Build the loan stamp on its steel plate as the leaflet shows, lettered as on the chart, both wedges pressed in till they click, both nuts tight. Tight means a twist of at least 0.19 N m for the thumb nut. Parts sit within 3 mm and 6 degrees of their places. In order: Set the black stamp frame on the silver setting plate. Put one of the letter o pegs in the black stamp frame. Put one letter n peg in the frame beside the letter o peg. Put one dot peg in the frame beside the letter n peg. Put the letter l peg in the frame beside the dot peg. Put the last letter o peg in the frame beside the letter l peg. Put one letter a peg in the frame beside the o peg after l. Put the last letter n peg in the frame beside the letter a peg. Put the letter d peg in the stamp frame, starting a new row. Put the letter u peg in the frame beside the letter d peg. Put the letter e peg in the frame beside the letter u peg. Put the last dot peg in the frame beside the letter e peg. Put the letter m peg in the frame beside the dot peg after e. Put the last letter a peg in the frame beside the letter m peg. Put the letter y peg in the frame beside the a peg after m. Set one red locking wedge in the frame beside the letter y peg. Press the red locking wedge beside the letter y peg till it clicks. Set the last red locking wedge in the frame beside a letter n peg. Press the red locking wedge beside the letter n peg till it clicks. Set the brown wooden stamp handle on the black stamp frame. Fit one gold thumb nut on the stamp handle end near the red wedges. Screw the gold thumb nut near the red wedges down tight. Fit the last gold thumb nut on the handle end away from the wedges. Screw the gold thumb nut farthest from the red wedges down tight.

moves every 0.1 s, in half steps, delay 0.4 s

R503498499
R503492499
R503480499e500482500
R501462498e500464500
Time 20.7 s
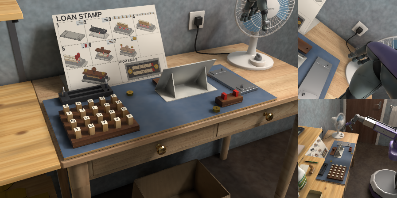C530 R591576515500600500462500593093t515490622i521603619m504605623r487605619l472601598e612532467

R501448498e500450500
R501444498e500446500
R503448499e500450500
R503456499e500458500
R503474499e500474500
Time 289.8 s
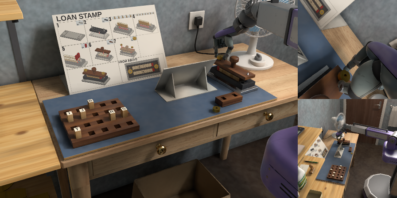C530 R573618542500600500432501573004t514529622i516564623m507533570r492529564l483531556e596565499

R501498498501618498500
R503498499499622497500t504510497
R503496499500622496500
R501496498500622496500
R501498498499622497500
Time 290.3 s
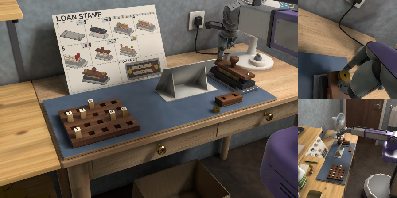C530 R573618542498600500523501597004t514529622i516565623m507533570r492529564l483531556e577565489

R501498498498622499500
R501496498498620499500
R501496498498594499500
R501496498496548498500
hold
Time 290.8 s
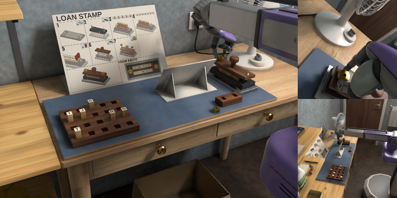C530 R574618541499600501598501519004t516529622i516564623m507533570r492529564l483531556e555565510

hold
Ri500490498
R500496500500496500500t500505499i500495499r500500499
R500494500500486500500t499500500i501500500r500499500
R500494500500452500500t500499500i501501500r499500500
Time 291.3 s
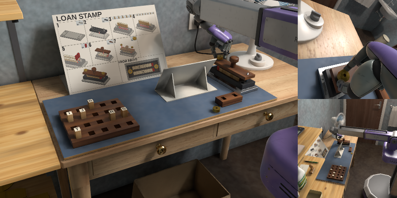C530 R573618541500600501595500467005t516529622i516564623m507533570r492529564l483531556e554565522

R500496500500416500500i500501500r500501500
R501498498500394500500t500499500i500501500r500501500
R499498497500388500500t500498500i500501500r500500499
R501498498502386501500t500495500i500505500m500500502r500500501l500500501
R501498498502386501500t499495500i499506500m500500506r499501504l500500502
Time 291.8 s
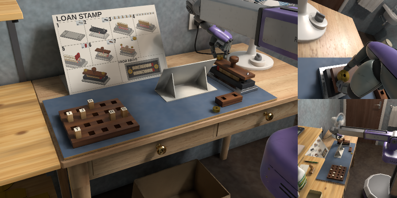C530 R573617542500600500598500480007t516528622i516566623m507533570r492528565l483531556e553565519

R501496498502388501500t499497500m500500509r499501506l499501507
R501496498504388502500i499502500m500502507l500500508
R501496498504386502500m500501505r500501503l500501509
R503496497504388502500m500501503r500501503l500501505
R504496500502390501500m500501503r500501503l500502504
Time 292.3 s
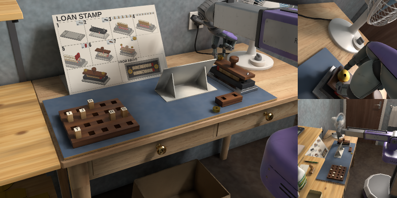C530 R573618542500600499574501567013t516523622i516571623m507533573r492529566l483531557e563564497

R504498500501388503500m500501503r500501503l500501502
R502496501501388503500m500501503l500501502
R502496501501386503500m499501503r500500502l500501502
R502496501500386504500m499501503
R502496501498388504500m500501503
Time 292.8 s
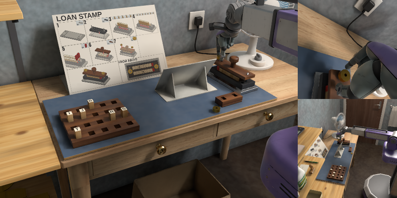C530 R573617541502600499487501599016t515522622i515573623m507534581r492531574l482532567e584564490

R502496501499388502500m500501502l500500501
R500496500499394502500
R501498498498430504500
R503498499
R503498499497494501500
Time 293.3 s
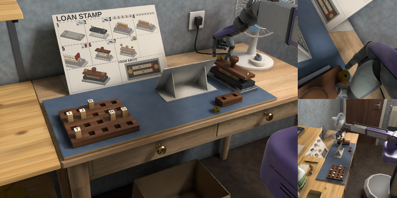C530 R573617541501600501411501546017t515522622i515573623m506536586r492531578l482533569e600564506

Rl501500501
hold
Rt500505500i500497500
Rt500506500i500495500
Rt500506500i500495500
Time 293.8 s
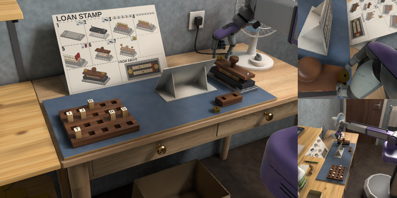C530 R573617542500600501400500498017t515522622i515573623m506536587r492531578l482533570e602565520

Rt499506500i500494500
Rt499505499i500494499
Rt500500499i500498500
Rt501505498i501495499m500500499
Rt501510497i501491499m500499496r500499496l501499497
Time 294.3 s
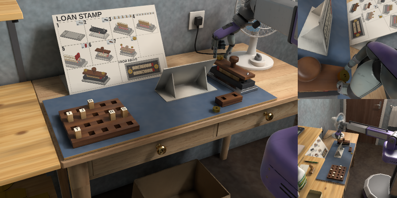C530 R573617542500600500400500498010t516527622i515569623m506536587r492531578l482532570e602565521

Rt501514496i502487498m500498496l501499496
Rm500498496r500499496l502499496
R501498498500506500500m500498496r500499496l502499496
R501500498500514500500t502514496m500498496r500499496l501499496
R501500498500532500500m501499496r500499496l501499496
R503500499500550500500t502513496m501499496r500499496l501499496
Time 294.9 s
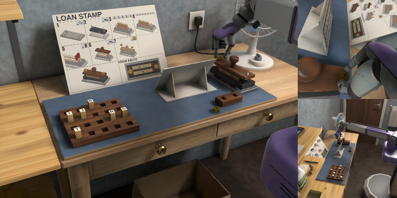C530 R573617542500600500400500498005t515529622i516565623m506535583r492531575l482531567e602565521

R501500498500574500500m500499496r500499496l501500497
R501500498501594498500t502514496m500499496r500499496
R502500496501610498500t502513496m500499496r500499496l500501498
R502500496503616499500
R502500496503614499500m500500497r500500496l500501499
